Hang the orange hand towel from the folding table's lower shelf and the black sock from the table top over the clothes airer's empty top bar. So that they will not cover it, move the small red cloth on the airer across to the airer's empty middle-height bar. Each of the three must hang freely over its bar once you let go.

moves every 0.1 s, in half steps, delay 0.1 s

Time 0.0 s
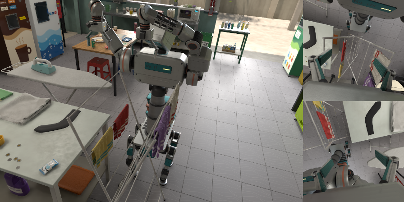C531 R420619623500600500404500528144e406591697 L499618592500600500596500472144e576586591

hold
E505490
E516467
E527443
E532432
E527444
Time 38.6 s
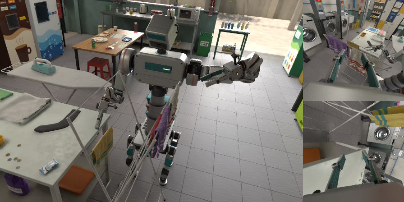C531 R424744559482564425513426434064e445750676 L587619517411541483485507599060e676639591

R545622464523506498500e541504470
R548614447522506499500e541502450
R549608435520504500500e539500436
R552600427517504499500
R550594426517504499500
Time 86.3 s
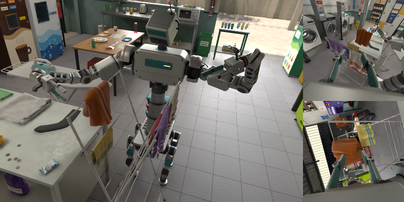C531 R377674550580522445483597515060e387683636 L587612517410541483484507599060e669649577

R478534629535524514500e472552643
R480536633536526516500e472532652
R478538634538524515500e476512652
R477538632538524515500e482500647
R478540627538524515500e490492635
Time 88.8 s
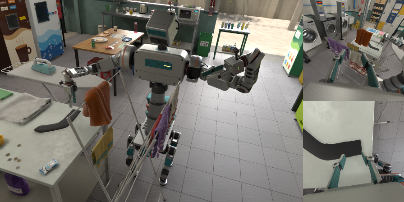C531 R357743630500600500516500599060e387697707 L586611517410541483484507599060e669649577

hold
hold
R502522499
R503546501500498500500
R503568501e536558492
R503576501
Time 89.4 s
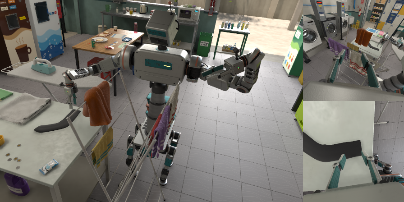C531 R357747630500600500516500599060e388699706 L587611517410541483484507599060e669649577

R504572500498498501500
R503562501
R503548501e529540491
R501536502e523530492
R500522500
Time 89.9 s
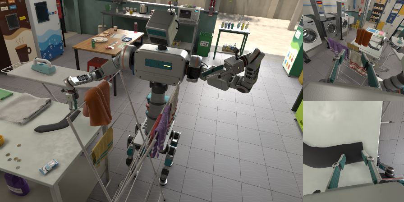C531 R358761631500600500515500599060e396711704 L587611517410541483484507599060e669649577

hold
hold
hold
R499506498502500499490
R499504498500500500490
R500504496500500500490
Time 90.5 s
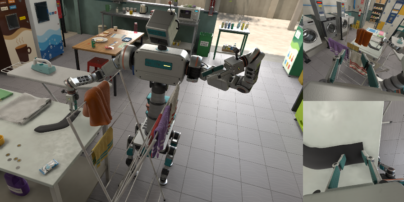C531 R358762631500600500515500599059e398713703 L587611517410541483484507599060e669649577

R500506496500500500490
R500506496500500500490
R498506496500500500490
R498506496499500498490
R498508496499500498490
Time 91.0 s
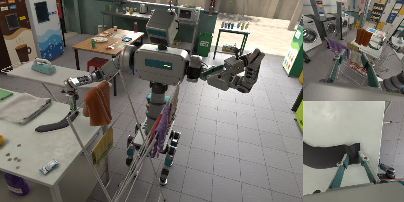C531 R358762630500600500515500599032e397713703 L587611517410541483484507599060e669649577

R500508496500500500490
R500510496502500499490
R500510496502500499490
R499510498502500499493
R499510498500500500493
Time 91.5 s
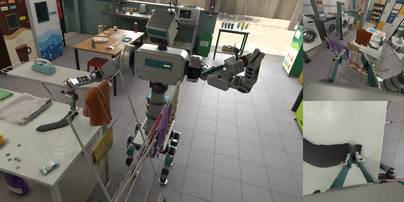C531 R358762628500600500515500599014e397712702 L587611517410541483484507599060e669649577

R500510500500500500494
R500498500500500500494
R498478496502500499495
R498450492e471466500
R498420486e455444499
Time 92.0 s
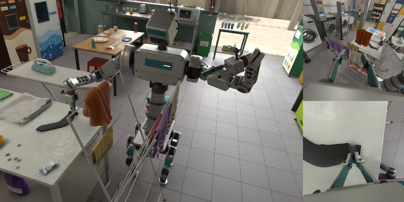C531 R358762628500600500515500599010e396712702 L587611517410541483484507599060e669649577

R499400483e447428500
R498394481e443414500
R497404484499500498500
R498420486
R499446489
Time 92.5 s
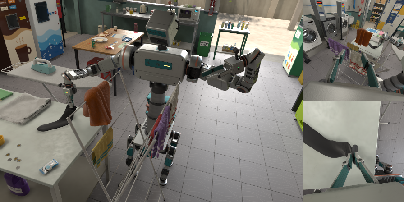C531 R357742625499600500515500599010e386697701 L586611517410541483484507599060e669649577

R499470494
hold
hold
hold
hold
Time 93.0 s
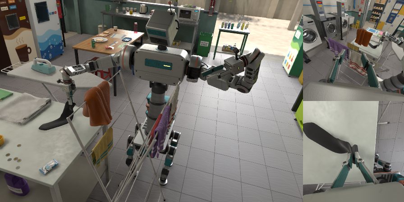C531 R357735623500600500515500599010e382690701 L586611517410541483484507599060e669649577

R508480489492496497500
R517456479484492494500e503504501
R527428463473488488500e503506501
R536410454465484486500e502506499
R540398448459482484500e500502496
R541392446457480484500e498502492
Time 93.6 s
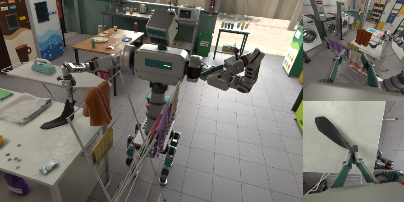C531 R361725618506599487509513599010e382691701 L587611517410541483484507599060e669649577

R541390446457480484500e497502484
R541390446457480483500e495504480
R541390446457480483500e495504476
R541390446457480483500e495504471
R542390447457480483500e496504467
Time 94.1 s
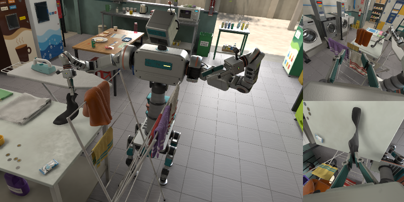C531 R369702607521589460499541591010e381691698 L587611517410541483484507599060e669649577

R542388447457480483500e494504463
R543386451457480483500e493502461
R545380455457480483500e493502457
R546374461457480484500e493500457
R548370465457480484500e494500454
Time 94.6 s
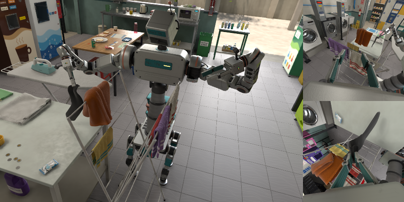C531 R379678596538570440493567574009e380690691 L586611517410541483484507599060e669649577

R550368470457482484500e492494455
R552366474459482484500e492492455
R551366481462482485500e492488455
R551364487462484485500e492484455
R552364493465484486500e492480455
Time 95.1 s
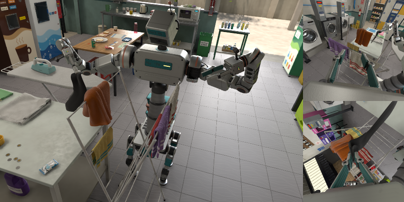C531 R389650589554545429494586550009e377687682 L586611517410541483484507599060e669649577

R553366500465486486500e492478455
R553366504467486487500e492474455
R552366507467486487500e493472457
R552366507468486488500e494468450
R550366508468486488500e496466444
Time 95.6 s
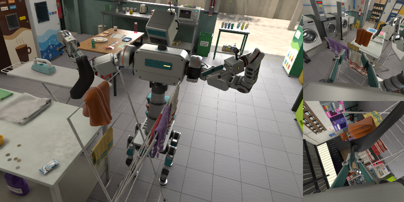C531 R400621589565523428498596528009e375680673 L586611517410541483484507599060e669649577

R552366507468486488500e498464439
R553366509469488486500e501464436
R560368505470488488500e505462429
R569374501472488487500e509462421
R583386494475490489500e515466418
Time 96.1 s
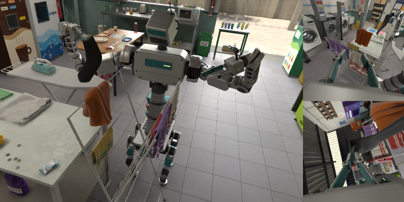C531 R412592591573502432504600507009e374671661 L586611517410541483484507599060e669649577

R598402488478490490500e520472416
R613422478481494491500e524472418
R624442473486494493500e528478418
R630462466e528482427
R629476464e530482431
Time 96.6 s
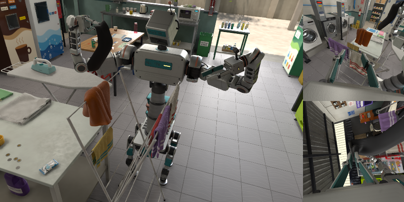C531 R433572588577488438510599493009e378663644 L586611517410541483484507599060e669649577

R611488468496500497500
R586494476
R551498485497500499500
hold
hold
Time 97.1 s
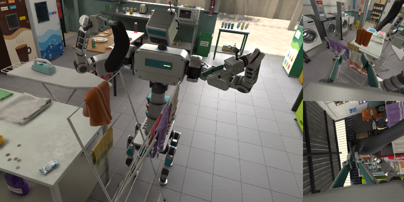C531 R455569582578486438511599491009e383659633 L587611517410541483484507599060e669649577

hold
hold
R500500500
hold
hold
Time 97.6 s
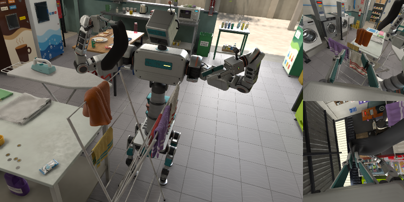C531 R455569582578486439511599491009e383659633 L587611517410541483484507599060e669649577

hold
hold
hold
hold
hold
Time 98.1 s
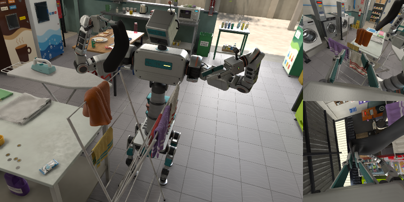C531 R455569582578486439511599491009e383659633 L586611517410541483484507599060e669649577

hold
hold
hold
hold
hold
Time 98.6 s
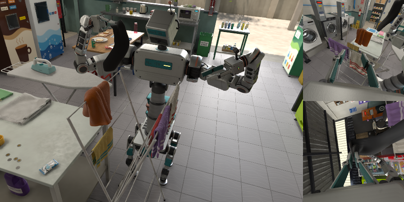C531 R455569582578486439511599491009e383659633 L586611517410541483484507599060e669649577

hold
hold
hold
hold
hold
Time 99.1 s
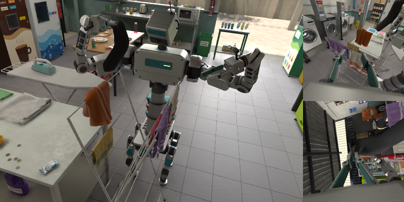C531 R455569582578486439511599491009e383659633 L586611517410541483484507599060e669649577

hold
hold
hold
hold
hold
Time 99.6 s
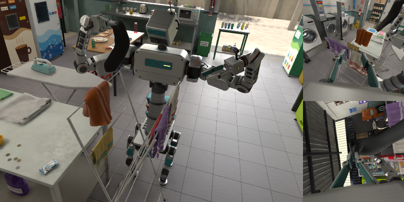C531 R455569582578486439511599491009e383659633 L586611517410541483484507599060e669649577

hold
hold
hold
hold
hold
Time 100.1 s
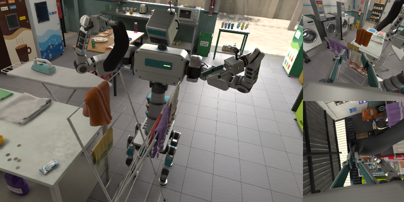C531 R455569582578486439511599491009e383659633 L586611517410541483484507599060e669649577

hold
hold
hold
hold
hold
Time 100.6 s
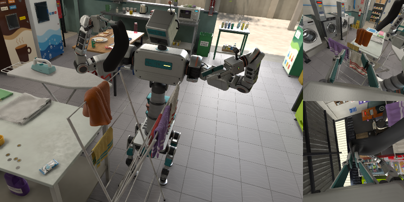C531 R455569582578486439511599491009e383659633 L586611517410541483484507599060e669649577

hold
hold
hold
hold
hold
